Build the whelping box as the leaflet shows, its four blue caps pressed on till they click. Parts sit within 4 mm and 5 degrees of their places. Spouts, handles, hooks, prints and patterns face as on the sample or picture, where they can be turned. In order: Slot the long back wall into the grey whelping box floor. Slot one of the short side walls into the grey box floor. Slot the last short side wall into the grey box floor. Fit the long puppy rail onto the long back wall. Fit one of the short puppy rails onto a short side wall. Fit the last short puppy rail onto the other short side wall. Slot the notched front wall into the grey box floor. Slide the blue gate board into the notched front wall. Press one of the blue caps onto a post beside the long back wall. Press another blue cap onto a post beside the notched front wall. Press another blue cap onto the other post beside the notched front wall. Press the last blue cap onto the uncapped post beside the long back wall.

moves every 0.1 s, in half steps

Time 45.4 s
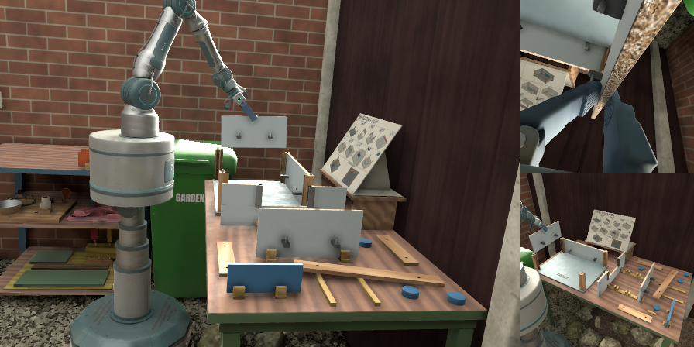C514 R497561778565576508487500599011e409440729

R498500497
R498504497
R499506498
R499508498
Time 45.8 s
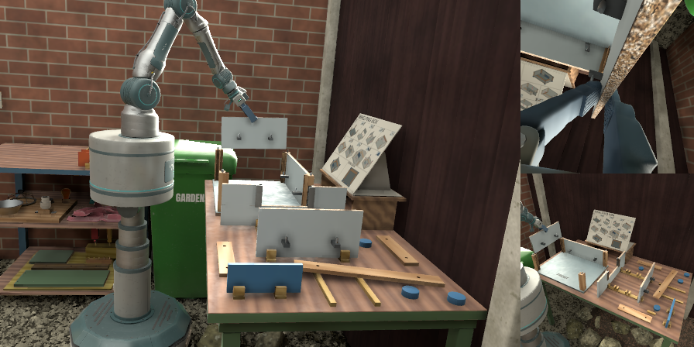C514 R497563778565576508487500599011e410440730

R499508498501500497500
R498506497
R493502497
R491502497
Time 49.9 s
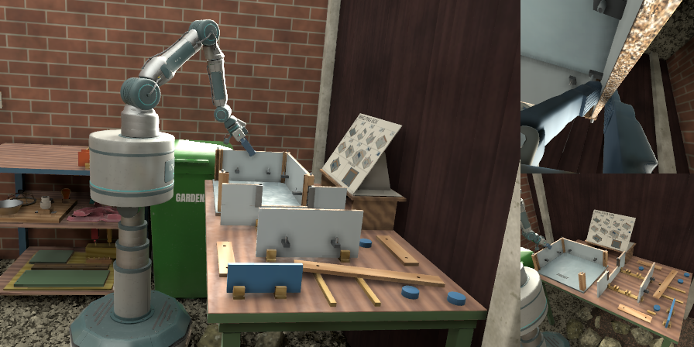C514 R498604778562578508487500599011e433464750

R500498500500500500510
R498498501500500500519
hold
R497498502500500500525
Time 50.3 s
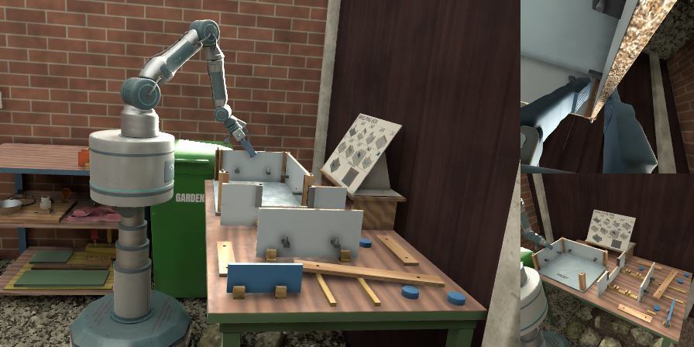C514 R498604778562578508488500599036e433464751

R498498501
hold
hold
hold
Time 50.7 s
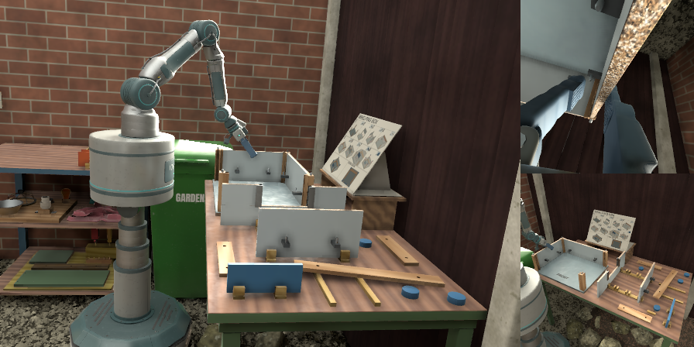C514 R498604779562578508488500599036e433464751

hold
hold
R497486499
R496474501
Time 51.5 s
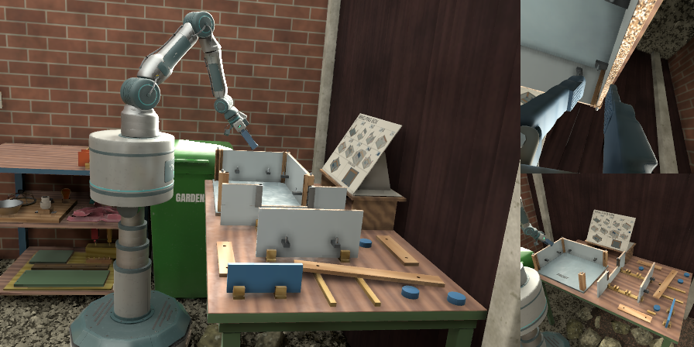C514 R498593775562578505488503599036e428456745

R515468416483506504500
R516484396477508505500
R520496384473510506500
R520498381471510507500
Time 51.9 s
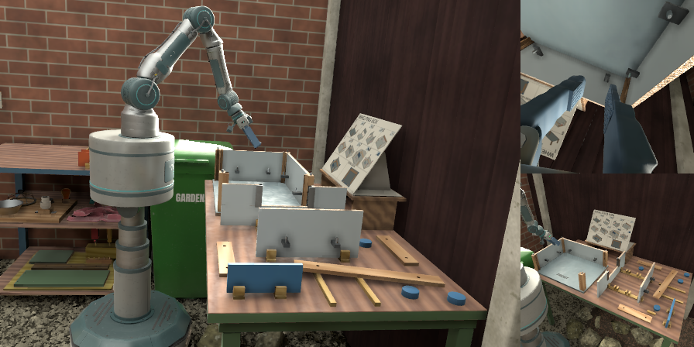C514 R502590755559580489493518598036e429452737

R518500378469512508500
R518498378469512508500
R517498379469512508500
R518498381471510510500
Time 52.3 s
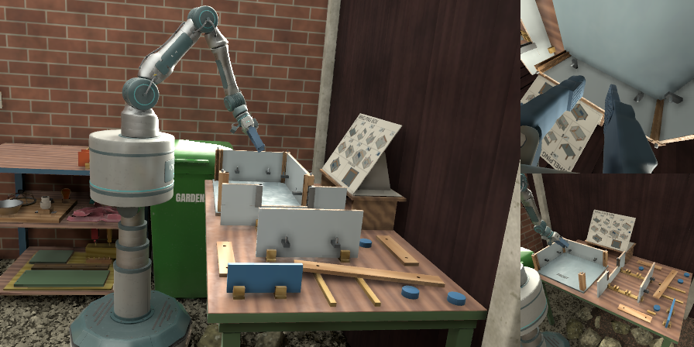C514 R506590733553580471498535594036e434453731

R518498381471510510500
R518498378470512512500
R517498379473512513500
R519498380474510515500
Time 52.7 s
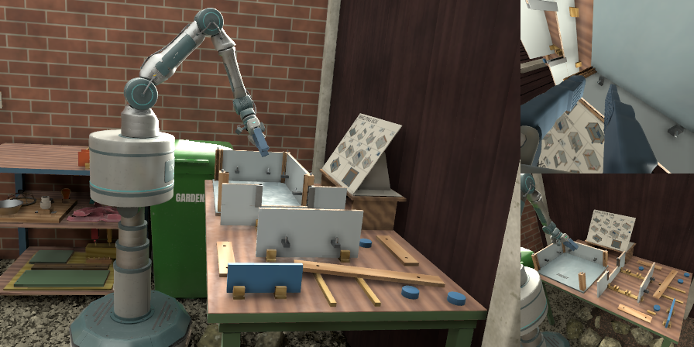C514 R510590706542576450500555584036e441455724

R518498381477510515500
R518498381478510514500
R519498383483510514500
R519498383485508514500
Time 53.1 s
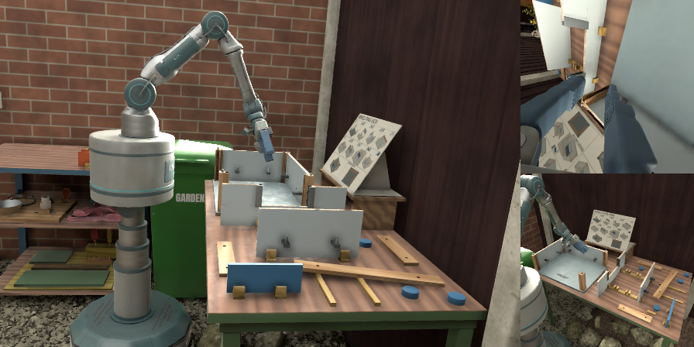C514 R515590682530573438499565576036e448459714

R519500383488508515500
R519498383490506514500
R518500385496506512500
R519498387499506510500
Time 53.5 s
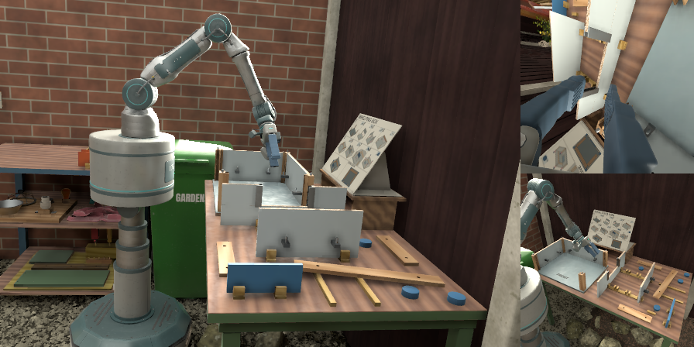C514 R518591662521572434495568573036e453463702

R519500387504504509500
R520500389507502507500
R520500389509500503500
R522500390513500501500
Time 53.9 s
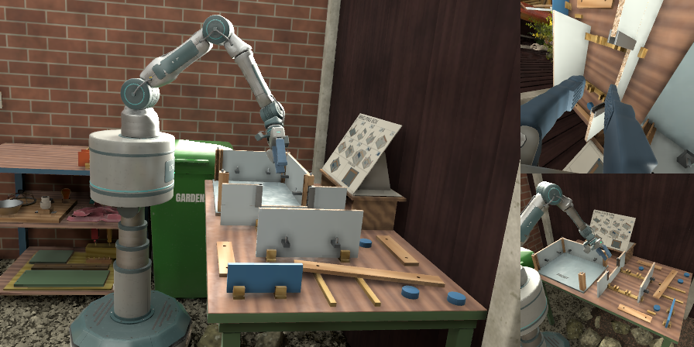C514 R523591635515577438493564577036e455466687

R522502390516498499500
R523500392519496497500
R520500399522496493500
R521500408522496490500
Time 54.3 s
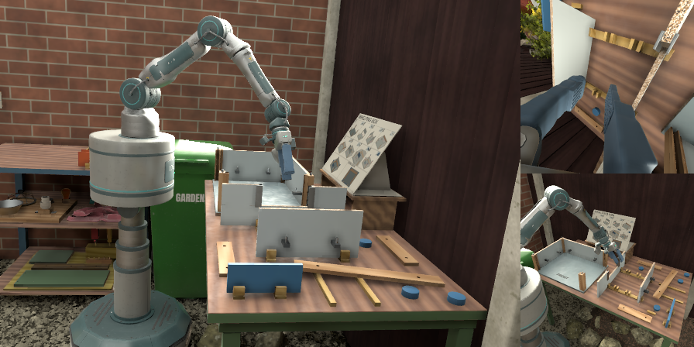C514 R528592614518585450493551585036e453469672

R518500419521494489500
R517498427520494487500
R515498435520494487500
R515496442518494488500
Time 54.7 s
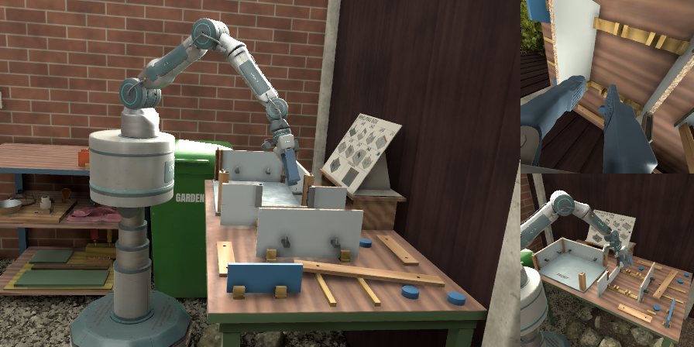C514 R532593598527590465493538592036e450472659

R514498448516494487500
R512498452517494486500
R512498452519494485500
R512498449520494482500
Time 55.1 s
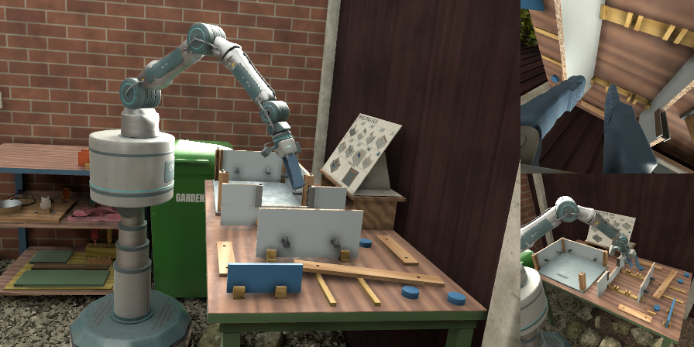C514 R535593587536591478493527596036e448477649

R516498444521494481500
R516498440522494479500
R518496436524492475500
R518496436526492474500
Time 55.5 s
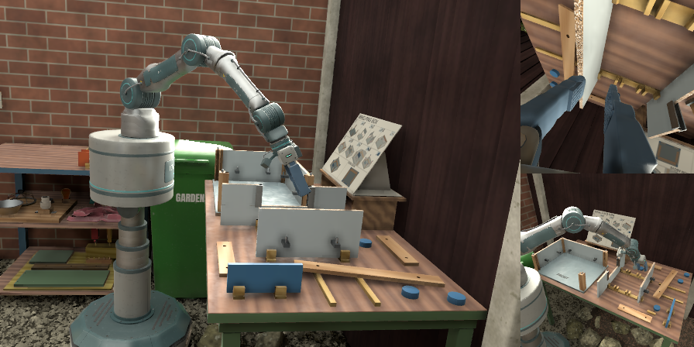C514 R538594574550586494491511599036e445487637

R517496441522492476500
R513500454519494478500
R509500470512496482500
R503500483507498488500
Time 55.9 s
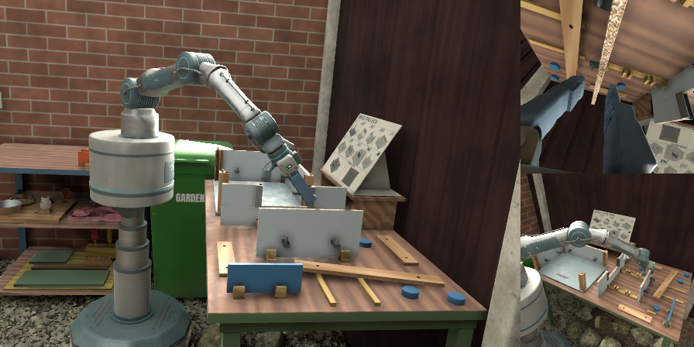C514 R541594565561579507488500599036e443502626

R501498494
R499498498501500497500
hold
hold
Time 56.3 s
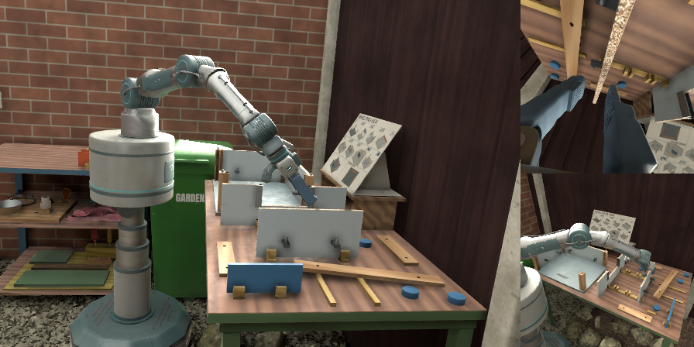C514 R541595564562578508488500599036e442505625

hold
hold
R497496507
hold
hold
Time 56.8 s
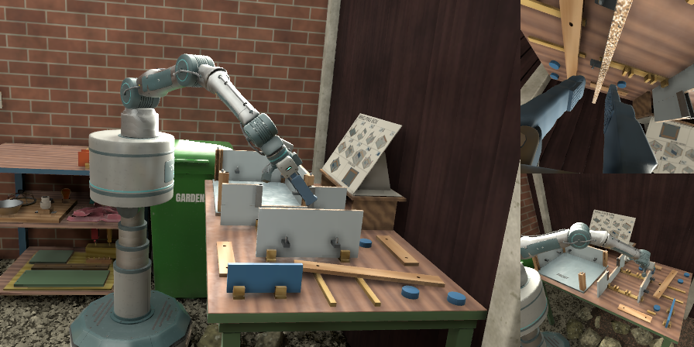C514 R541594565562578508488500599036e442504625

R498496504
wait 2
R499504503500500500497
R503516501500500500491
R507532500
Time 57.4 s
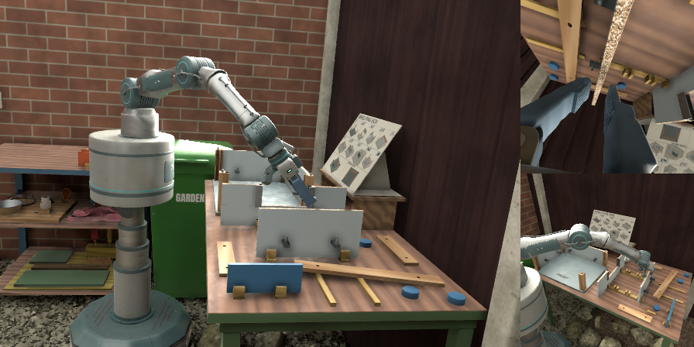C514 R542597565562578508488499599027e443506625

R511542498
R509542499500500500500
R504534499500500500495
R501518497
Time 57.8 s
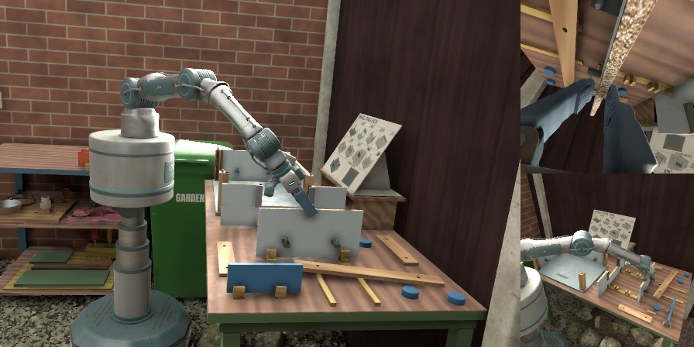C514 R544606564562578508488499599022e445516624

R499510496
hold
hold
R497494502
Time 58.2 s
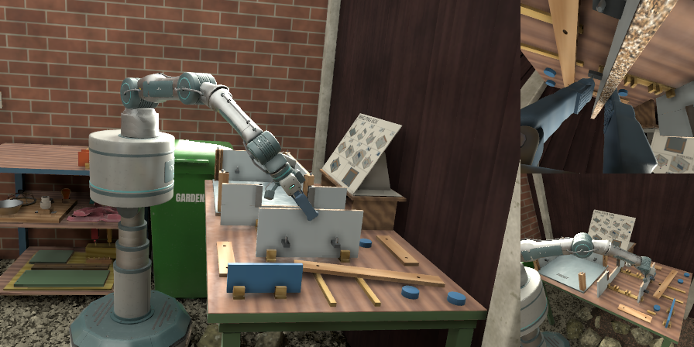C514 R544607563562578508488499599022e445519623

R497494502500500500478
R497496502
hold
hold
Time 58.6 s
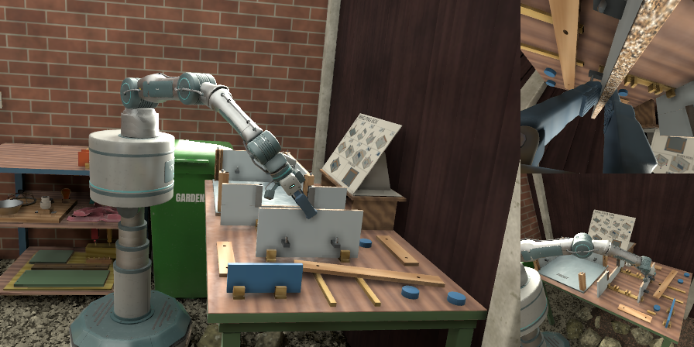C514 R544607563562578508488499599011e445519623

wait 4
R498492504
R498484504
R498464504
R498442504
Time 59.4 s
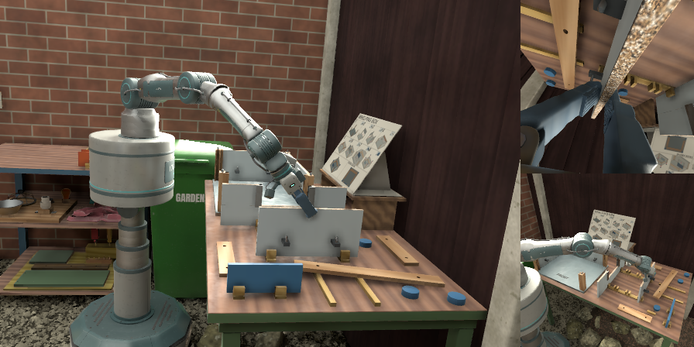C514 R544605563561578508488499599011e445517623

R494422506499502498500
R493412507500506500500
R493410514498512501500
R491418523499518503500
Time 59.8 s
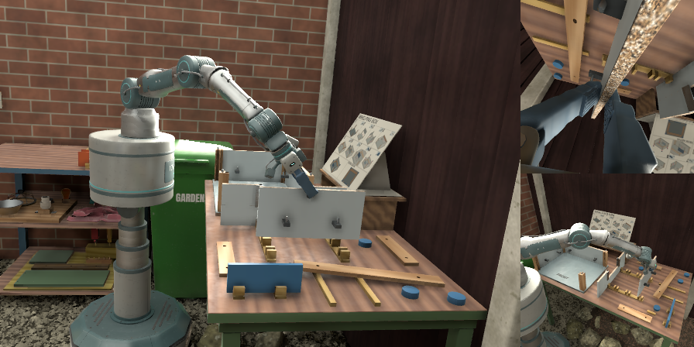C514 R544589564561579505493499600011e443503626

R489434531499528503500
R484446534501534504500
R483456540501536504500
R483456540501536504500
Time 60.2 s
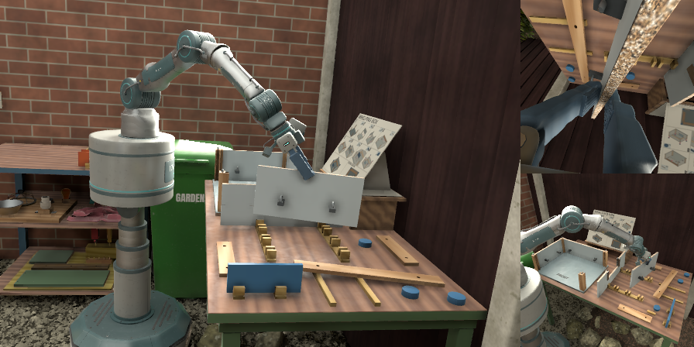C514 R542578570559580491516500599011e441483636

R485460539502536503500
R485460536502534503500
R486464533501532502500
R486464530501530502500
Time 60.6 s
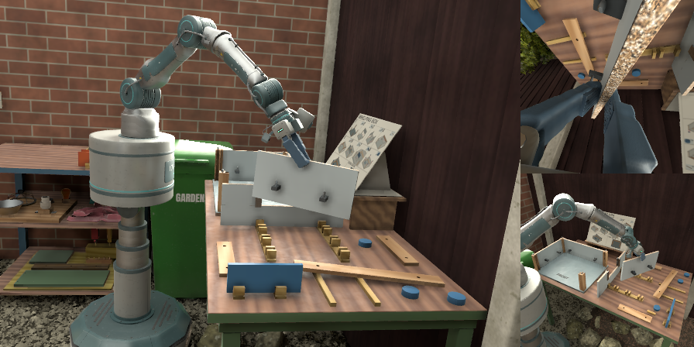C514 R539571577552582477540500592011e440471646

R486468530501526502500
R487468528501524502500
R489470527501524502500
R489470527503526501500
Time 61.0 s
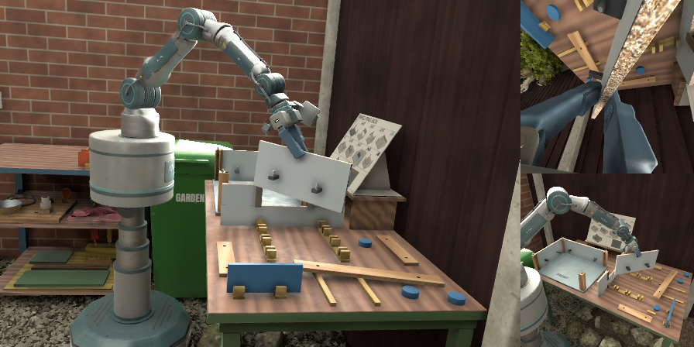C514 R537567582547583469555500584011e439465653

R488476529503526501500
R486478530501526502500
R486482533501528502500
R486484533503532501500
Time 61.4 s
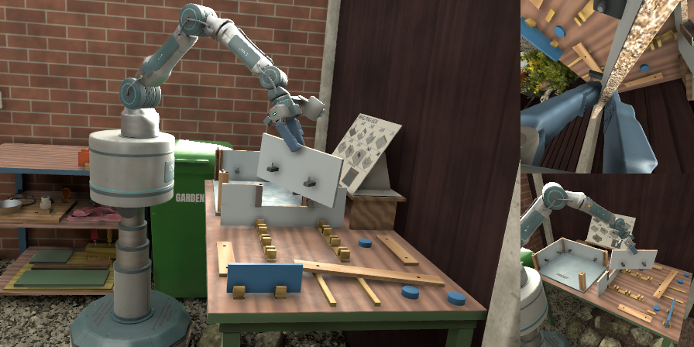C514 R535562588538584461571500570011e439461659

R485488536503534501500
R484490537501536502500
R481492541501536502500
R482490543502538499500
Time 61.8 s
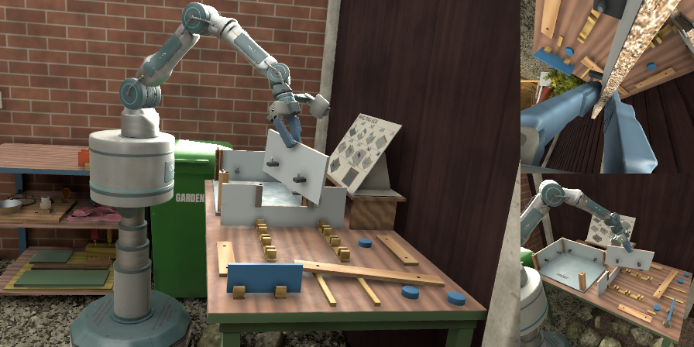C514 R532561595526585454587500550011e441459665

R482490543502540499500
R484490544500540500500
R482492545500540500500
R481492544500538500500
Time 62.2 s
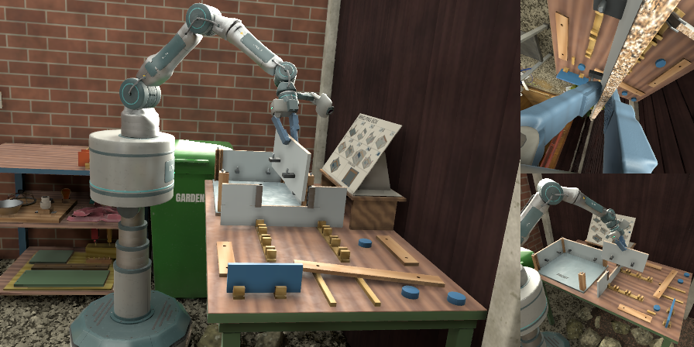C514 R529560604512585448597500523011e443459670

R481492544500538500500
R482492545500540500500
R482492545499540498500
R482490545497538499500
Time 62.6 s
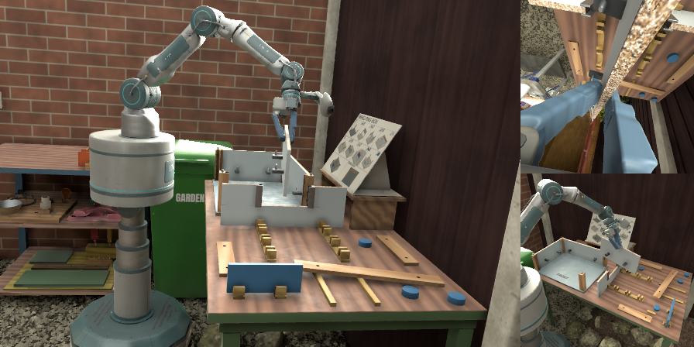C514 R525560612497585447600500494011e446460675

R481490544498538501500
R482490545498540501500
R482492545498540501500
R482492545496538501500
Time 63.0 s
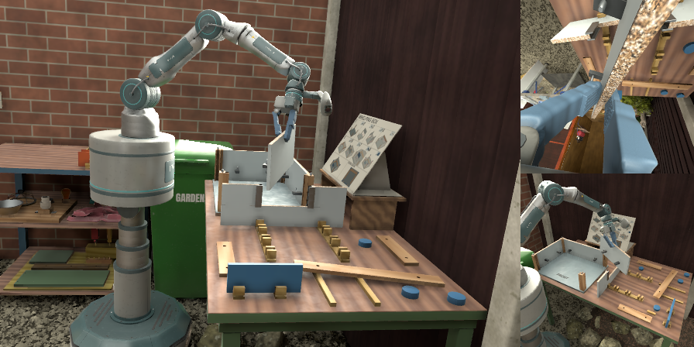C514 R522559621481584449594500466011e450463678

R482492545496538501500
R482490545497538502500
R482490545497540502500
R482492545497540502500
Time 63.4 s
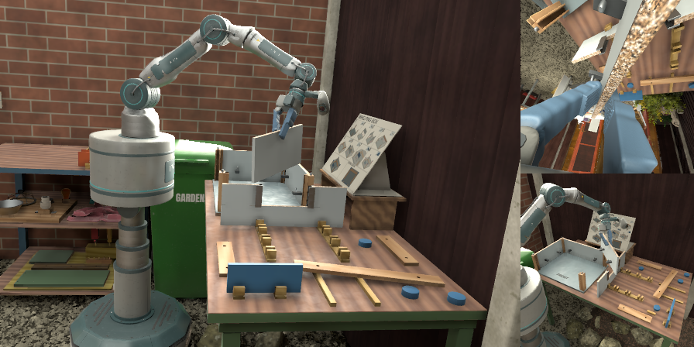C514 R519558630466582454580500441011e454467680

R483490547497538502500
R482490545496538505500
R482490545496538505500
R483492547496540505500
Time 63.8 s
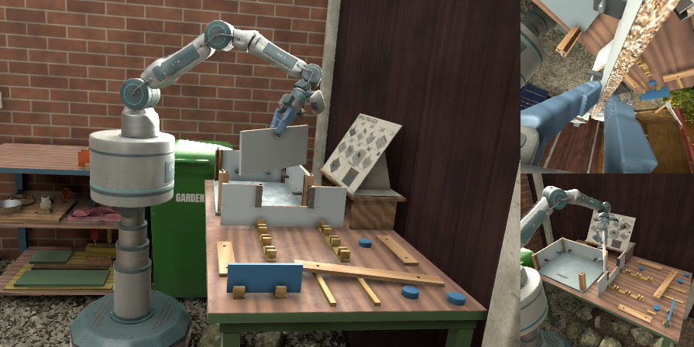C514 R516557638454580462563500423011e458472681

R483492547498540504500
R483492547498538504500
R483492547497538507500
R483492547497538507500
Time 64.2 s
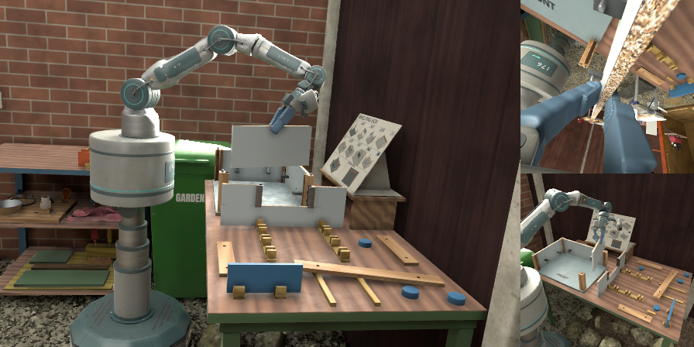C514 R513556647443578475539499408011e461476681

R484500541499534506500
R487506535501528504500
R490512525499520503500
R494516516499514503500
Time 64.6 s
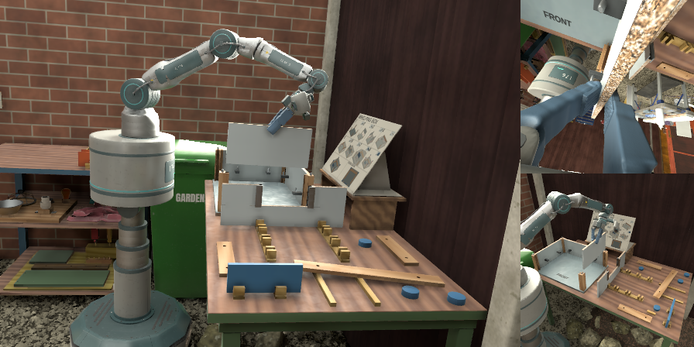C514 R510558655435575490515499401011e463479681

R495516510
R498510504
R497502502
hold
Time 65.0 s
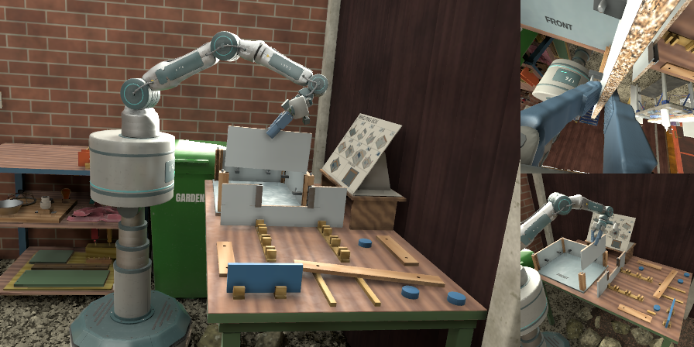C514 R510561656434575491512499401011e464480680

hold
hold
R498496501
R498500501
R500504500
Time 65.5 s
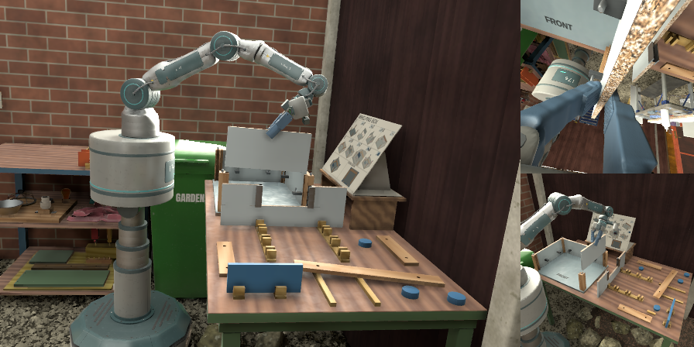C514 R510561656434575491512499401011e464480680

R500506500
R500508500
R498508501
R498506501
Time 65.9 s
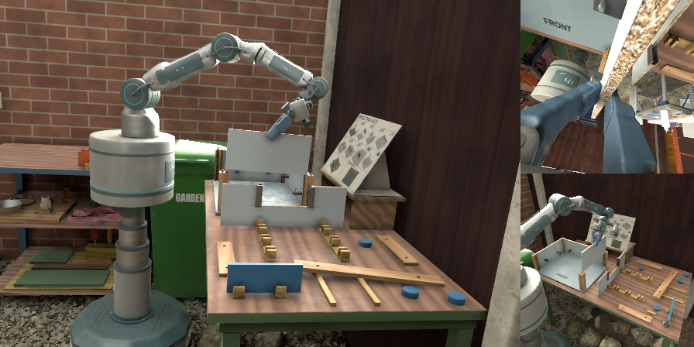C514 R510564656434575491512499401011e464482680

R499504503
R502502503
R505500504
R504500502
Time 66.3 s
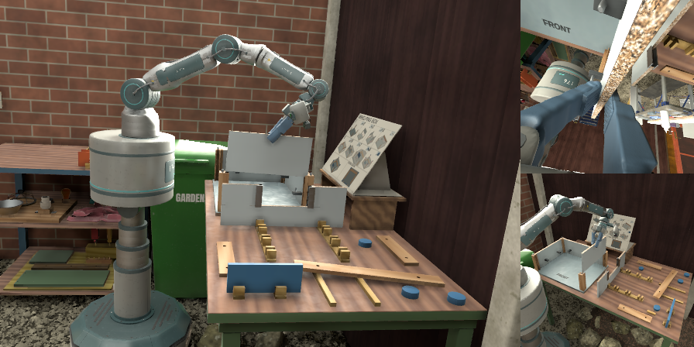C514 R511565656434575491512499401011e465483680

R501504502
R497506502499500498500
R497506502
R494504502501500497500
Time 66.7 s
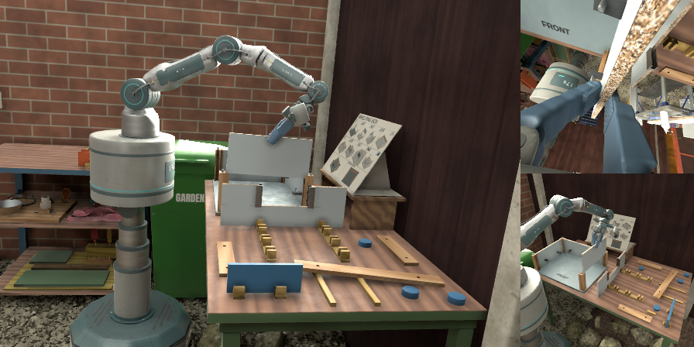C514 R511567656435575491512499401011e466484680

R491504501501500494500
R491502501
hold
hold
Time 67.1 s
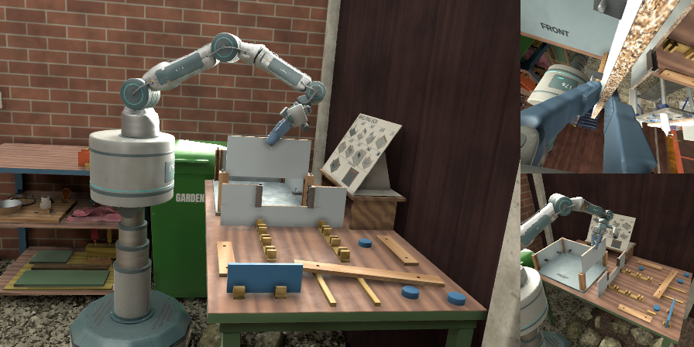C514 R510569656437577491512499401011e464482680

hold
R498502501
R497512502
R497530502
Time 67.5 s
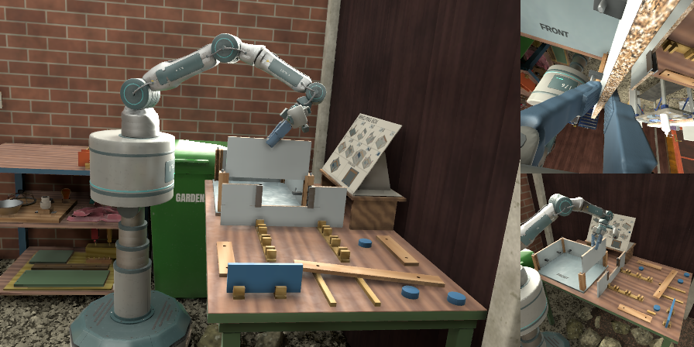C514 R510570656437577491512499401011e465482680

R497542502
R497556502
R497564502
R497570502
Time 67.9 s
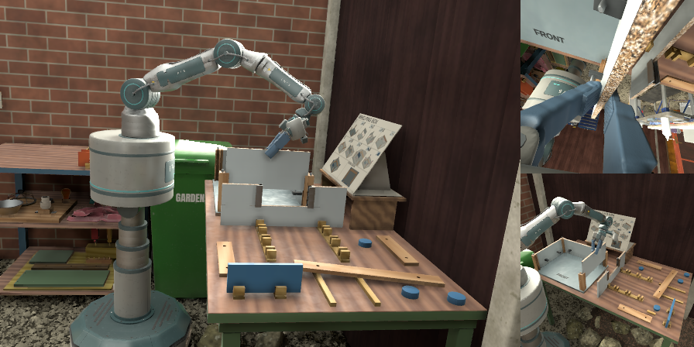C514 R510580656436577491512499401011e468488679

R497568502501500497500
R497566502
R498558501
R498550501
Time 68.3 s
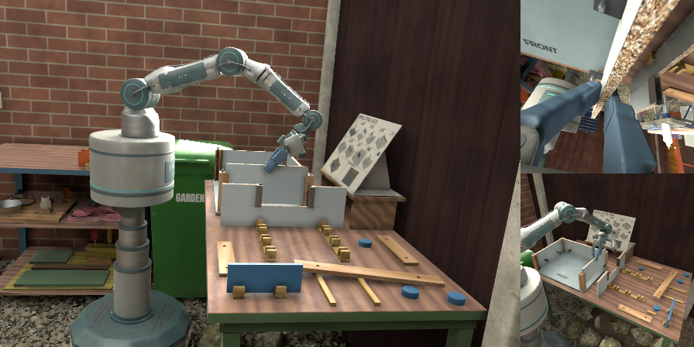C514 R510597656437578492512499401011e471495678

R498538501
R497524502
R498512501
R498504501
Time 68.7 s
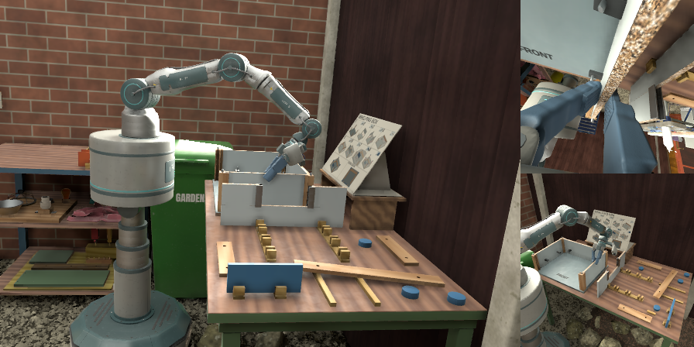C514 R510604656437578492512499401011e472499678

R498500501
hold
hold
R497498499500500500510
R497498499500500500519
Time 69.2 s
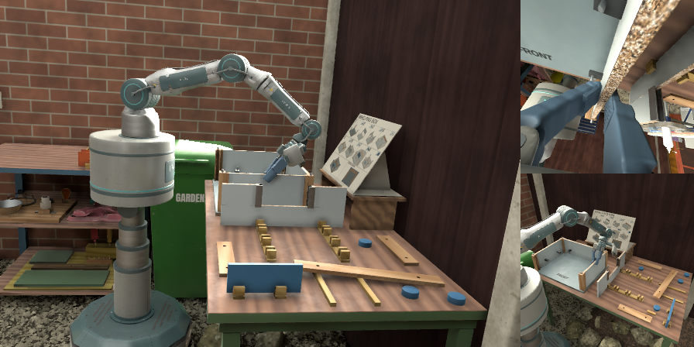C514 R510604656437578492512499401011e472500678

R497498499
R498498497500500500525
hold
hold
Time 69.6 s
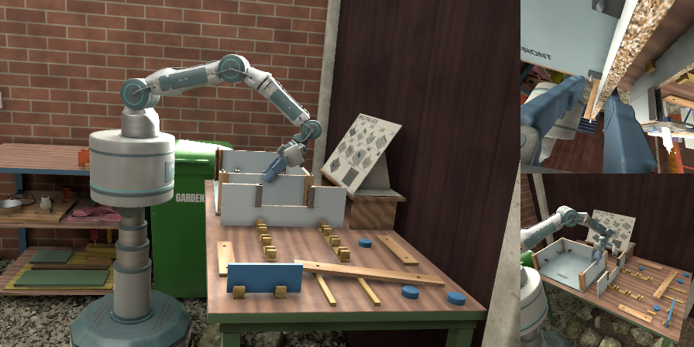C514 R510604655437577492512500401036e472501677

hold
hold
hold
hold
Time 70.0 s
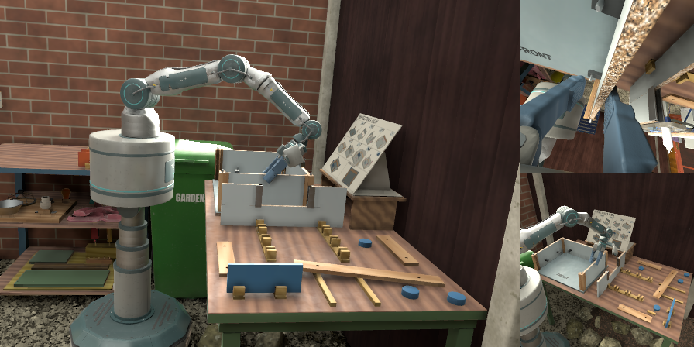C514 R510604655437577492512500401036e472501677

hold
hold
hold
hold
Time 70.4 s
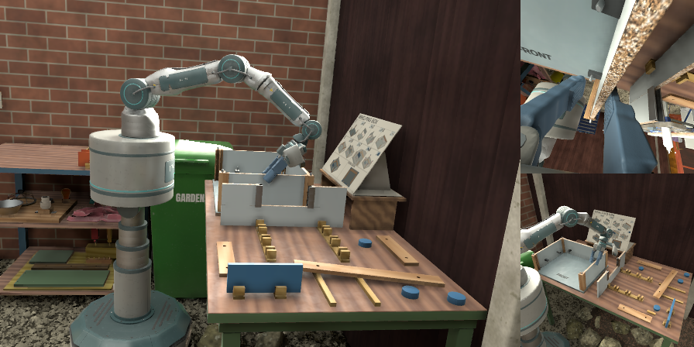C514 R510604655437577492512500401036e472501677

R497486499
R498474497499500498500
R501456494
R505444490499500496500
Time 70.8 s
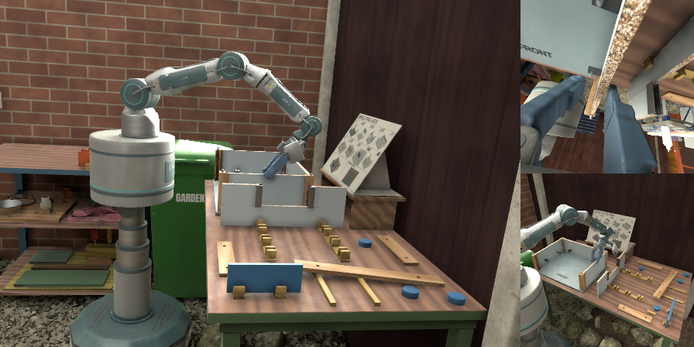C514 R510600654438578492512499401036e471497677

R517438482501500490500
R529440474501502483507
R544454464501502476500
R555470457501500468517
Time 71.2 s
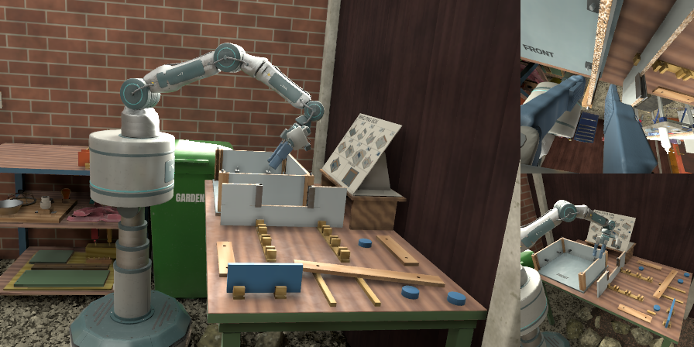C514 R515590650445583492511499401036e468490675

R562480452500500464500
R565482450499502462513
R567482449498502461500
R564482448498500461509
